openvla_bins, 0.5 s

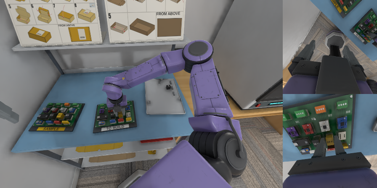R -121 107 604, 0 67 74, 99 -12 11, 30. L -397 87 274, 0 67 74, 82 -43 39, 94. Base. Head -35 48. Camera 571, 0 -67 -74

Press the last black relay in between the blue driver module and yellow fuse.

170 90 133 128 128 128 108 128 128 128 128 128 128 255 128 128 128 128 128
